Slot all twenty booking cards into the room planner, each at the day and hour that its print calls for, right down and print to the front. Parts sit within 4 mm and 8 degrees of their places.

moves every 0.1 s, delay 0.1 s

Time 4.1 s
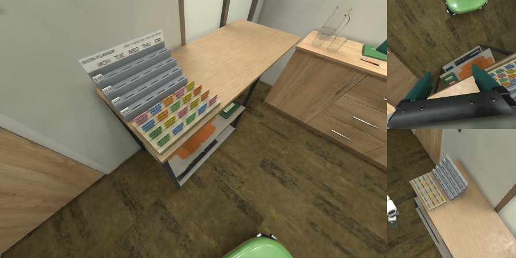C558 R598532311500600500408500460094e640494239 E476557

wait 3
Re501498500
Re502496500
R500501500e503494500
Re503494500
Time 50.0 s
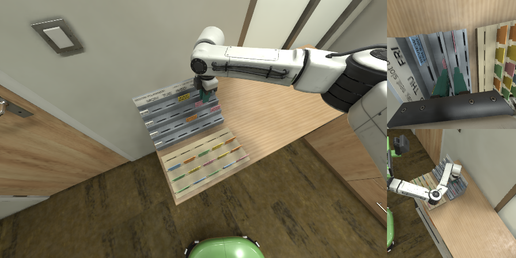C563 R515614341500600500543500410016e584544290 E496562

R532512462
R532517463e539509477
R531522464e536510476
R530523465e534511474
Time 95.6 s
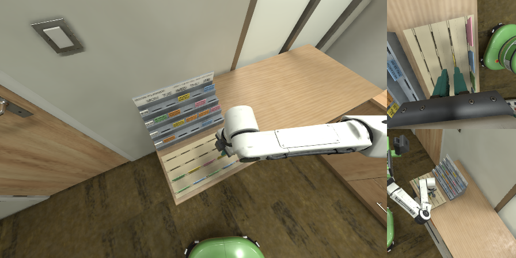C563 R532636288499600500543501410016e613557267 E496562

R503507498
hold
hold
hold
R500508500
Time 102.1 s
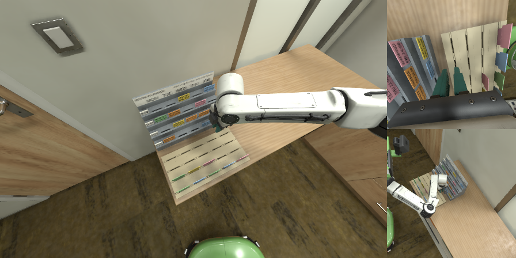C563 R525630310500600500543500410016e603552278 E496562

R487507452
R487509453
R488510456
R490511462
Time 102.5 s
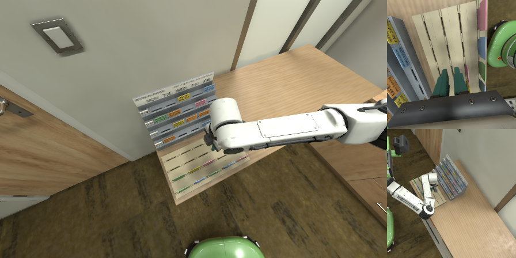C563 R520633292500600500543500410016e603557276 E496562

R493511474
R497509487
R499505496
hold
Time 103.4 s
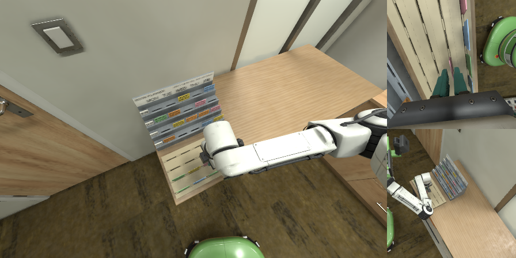C563 R517638280500600500543500410016e601563274 E496562

R500516500
R500512500
R500506500
hold
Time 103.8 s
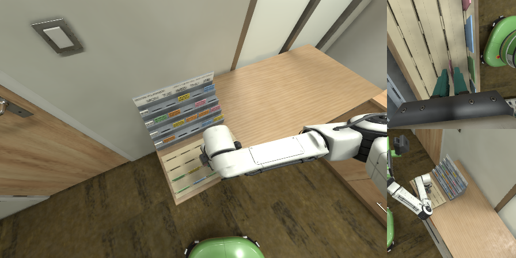C563 R516644280500600500543500410016e600567273 E496562

hold
R500500499500500500484
hold
hold
R500499500
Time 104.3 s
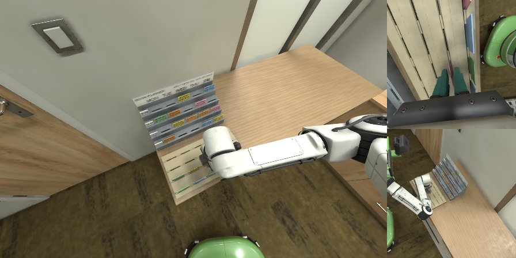C563 R517645280500600500543500410013e600567273 E496562

hold
hold
hold
hold
R500484500
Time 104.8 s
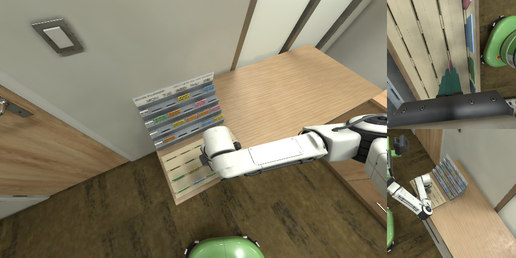C563 R516645280500600500543500410001e600567273 E496562

R500467501
R498456505e501474512
R495453512
R491455522
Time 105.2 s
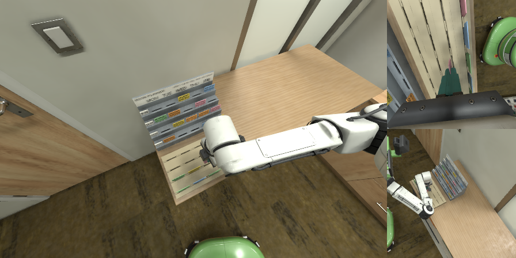C563 R516631282500600500543500410001e601560276 E496562

R488460531
R484468539
R482475544
R481482548
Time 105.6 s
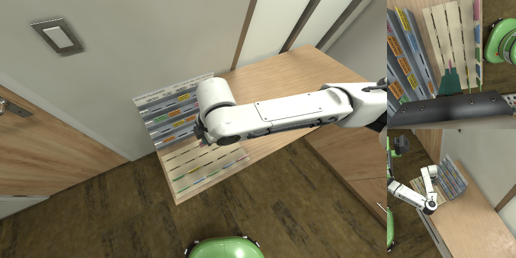C563 R509614298500600500543500410001e594548285 E496562

R481487550
R480492550e471490515
R480495550e468489515
R480500551
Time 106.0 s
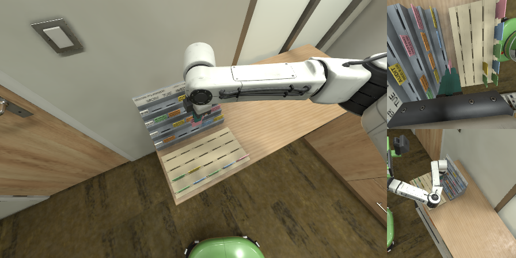C563 R501610320500600499543499410001e582543291 E496562

R480504550
R483508544
R486511536
R492512522
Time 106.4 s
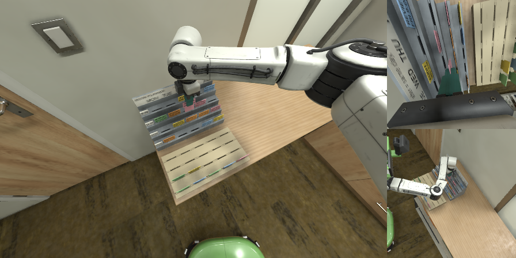C563 R495612337500600499543499410001e571544295 E496562

R497510509
R500506502
hold
hold
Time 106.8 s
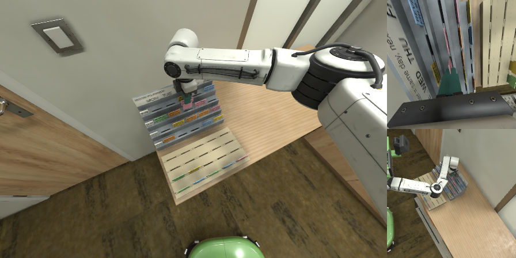C563 R493616341500600500543500410001e565546295 E496562

hold
hold
R500506499
R500512499e498503500
R500520499
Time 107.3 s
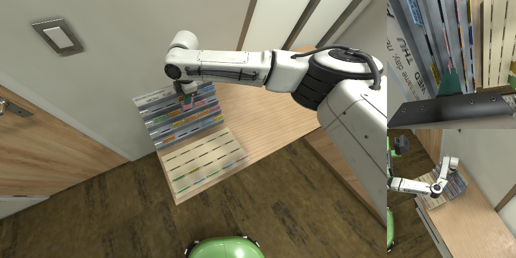C563 R493618341500600500543500410001e565546295 E496562

R501523500
R501523500
R500515500
R500509499
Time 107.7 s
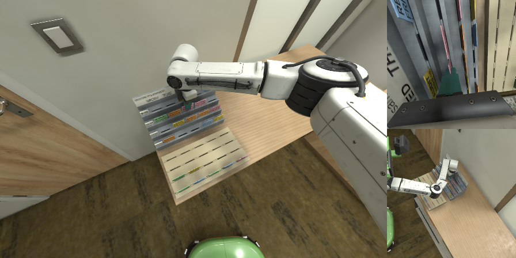C563 R493627341500600500543500410001e564551294 E496562

R500504500501500499515
hold
R500502500500500500500
hold
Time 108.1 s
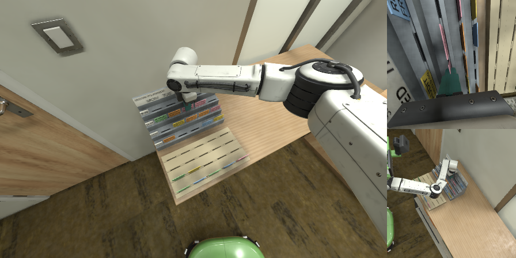C563 R493628341500600500543500410001e563552294 E496562

hold
hold
hold
R500499500
